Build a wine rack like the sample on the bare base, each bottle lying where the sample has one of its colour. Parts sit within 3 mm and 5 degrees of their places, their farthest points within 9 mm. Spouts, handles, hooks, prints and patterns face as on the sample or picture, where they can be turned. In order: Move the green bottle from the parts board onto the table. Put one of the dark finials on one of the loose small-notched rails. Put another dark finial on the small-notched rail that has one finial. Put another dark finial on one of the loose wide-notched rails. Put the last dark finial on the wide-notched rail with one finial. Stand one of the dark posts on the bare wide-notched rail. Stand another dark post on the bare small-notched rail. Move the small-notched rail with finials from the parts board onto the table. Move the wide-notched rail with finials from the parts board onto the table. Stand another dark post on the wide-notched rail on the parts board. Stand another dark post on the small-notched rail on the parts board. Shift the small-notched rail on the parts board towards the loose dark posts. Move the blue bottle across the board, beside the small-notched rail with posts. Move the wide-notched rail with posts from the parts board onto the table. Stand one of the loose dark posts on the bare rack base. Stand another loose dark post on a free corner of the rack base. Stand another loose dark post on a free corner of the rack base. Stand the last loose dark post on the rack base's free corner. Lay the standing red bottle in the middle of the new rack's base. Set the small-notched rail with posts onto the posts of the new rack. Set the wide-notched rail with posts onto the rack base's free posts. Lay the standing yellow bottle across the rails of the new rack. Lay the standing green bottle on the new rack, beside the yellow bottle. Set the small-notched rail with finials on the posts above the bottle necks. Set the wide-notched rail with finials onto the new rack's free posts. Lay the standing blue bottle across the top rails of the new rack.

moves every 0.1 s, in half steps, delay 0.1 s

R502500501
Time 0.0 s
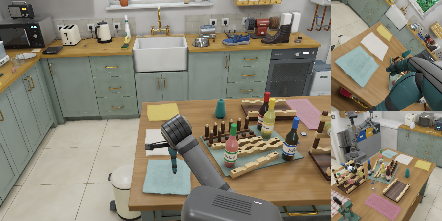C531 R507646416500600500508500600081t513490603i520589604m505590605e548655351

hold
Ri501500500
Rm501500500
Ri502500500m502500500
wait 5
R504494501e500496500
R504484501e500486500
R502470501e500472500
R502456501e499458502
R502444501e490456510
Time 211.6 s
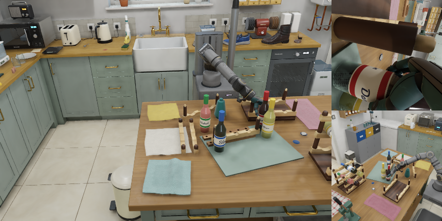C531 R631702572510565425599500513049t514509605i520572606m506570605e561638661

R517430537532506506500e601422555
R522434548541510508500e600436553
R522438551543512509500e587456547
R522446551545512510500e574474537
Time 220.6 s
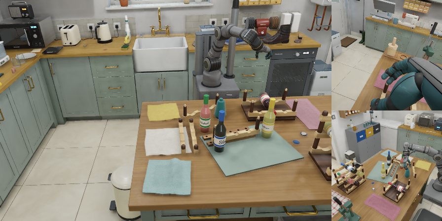C531 R640643636508586550599496491040t513513604i520565606m505566605e587619685

R515436395424534434500e466484532
R497422379415544437500e470484540
R471408367409558445500e474484545
R437402357408572457500
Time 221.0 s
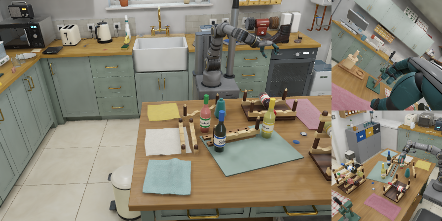C531 R643629613553585495583447483040t513513604i520565606m505566605e580616692

R398402355409586473500
R356412365415600487500
R317428381429612502500
R282450405448622514500
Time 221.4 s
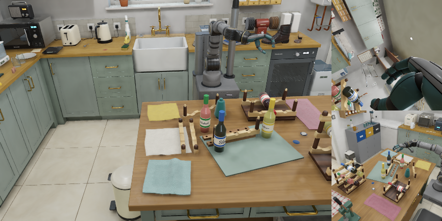C531 R626614589545561435566428478040t513513604i520565606m505566605e578614698

R261476434469626519500e506496549
R254506466493624520500e512498538
R269536494518614513500
R309564514542596501500
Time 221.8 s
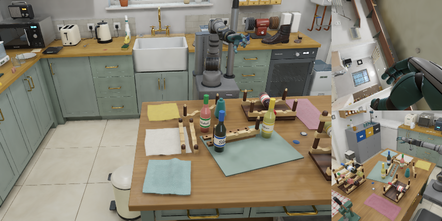C531 R579611577474551418541429443040t513513604i520565606m505566605e578613708

R359582523555574486500
R419596522565550473500
R473598520565528466500
R517594517563508462500
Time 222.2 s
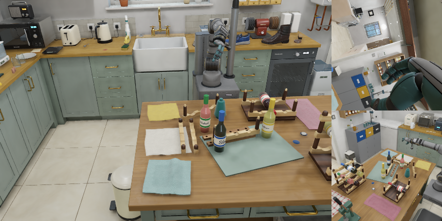C531 R560625581457574449511448415040t513513604i520565606m505566605e577613706

R547584517560492462500
R566570519554482463500
R577556520548474466500
R580542519541470468500
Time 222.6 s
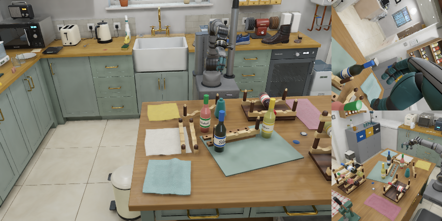C531 R569640585476595478507479402040t513513604i520565606m505566605e576614699

R576530521534470470500
R566520519526472475500
R554512515520476480500e506504482
R539506511513482485500
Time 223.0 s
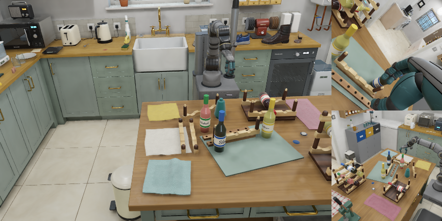C531 R583646590496600496524497403040t513513604i520565606m505566605e576615693

R527502507509488492500
hold
hold
hold
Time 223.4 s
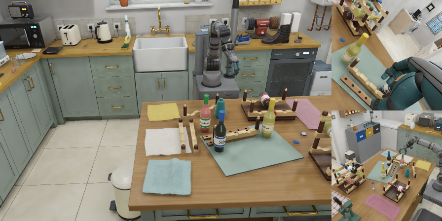C531 R587646591500600500529500404040t513513604i520565606m505566605e577615692

R500522483499500502500
R503546465498500506500
R506570448497500508500
R508582439497500510500
R507588436497500510500
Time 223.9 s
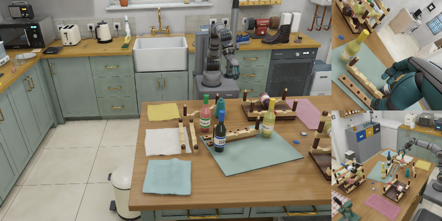C531 R588652586497600499529500404040t513513604i520565606m505566605e577616688

R509590434496500512500t500503500i500497499m500498500
R510592433495500511500t500504500
R509596430495500511500t501515498i499492499m500493499
R509598427495500511500t500502500i500500501m500499500
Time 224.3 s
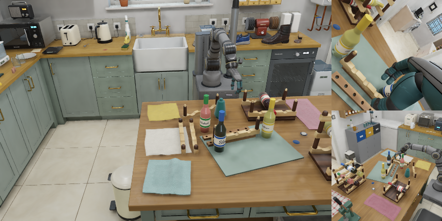C531 R589668575490600498529500404036t513515604i520563605m505564605e578621678

R509600427496500512500t500497501i500501501m500500501
R510604425496500512500t499494501
R510606423495500514500
R510608423495500514500
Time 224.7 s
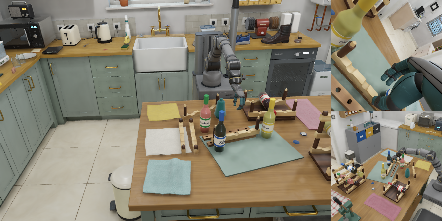C531 R591686562484599495529500404033t513517605i520562606m505563605e581630666

R509606427495500514500t500499500
R500594446
R495578466496500505500
R491548486
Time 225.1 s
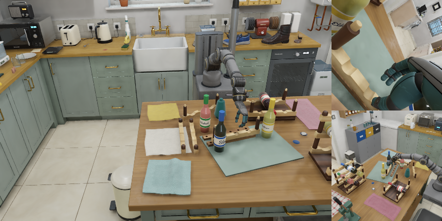C531 R592706549476597493529501404034t512516605i520562606m505563606e585647653

hold
hold
hold
hold
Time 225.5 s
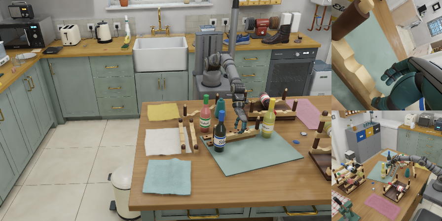C531 R592711548475597492529500404034t512516605i520562606m505563606e585649652

hold
hold
R499498502
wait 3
R493518500
R488536499
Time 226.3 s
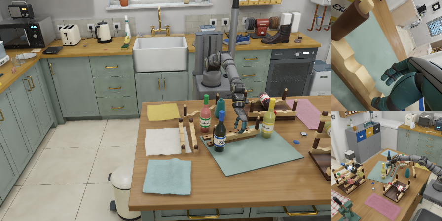C531 R592710548475597492529500404034t512516605i520562606m505563606e585649652

R485548497
R488546496
R491532498
hold
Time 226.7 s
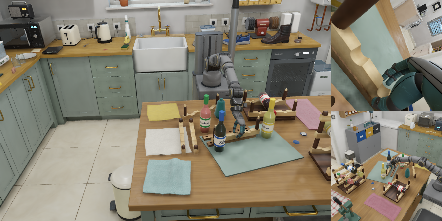C531 R590717547475597492529500404034t512516605i520562606m505563606e584651651

R497504500
Rt500504500i500496500m500497500
Rt500506500i500494500m500494500
Ri500494500
